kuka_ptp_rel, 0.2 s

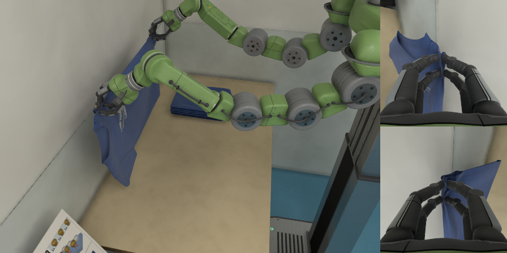R joints 10 52 33 39 164 86 -34, 850 -302 536, 78 0 -63, -63 0 -78, 0, tips 18 -4 147, 18 12 146, -18 9 146, -18 -8 147. L joints 10 58 16 53 162 90 -35, 853 298 536, 78 -1 -63, 63 0 78, 0, tips 18 1 147, 18 -14 147, -18 -11 146, -18 5 147. Torso joints 841. Base. Camera 405 1113 1130, 15 -78 -61, -98 -19 1

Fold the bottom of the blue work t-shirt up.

R: PTP_REL {A1 0.00, A2 0.14, A3 -0.15, A4 -0.12, A5 0.05, A6 -0.13, A7 0.03}
L: PTP_REL {A1 -0.02, A2 0.12, A3 -0.10, A4 -0.14, A5 0.03, A6 -0.13, A7 0.05}
SET_base({forward 1.7, left 0.0, turn_left 0.00})
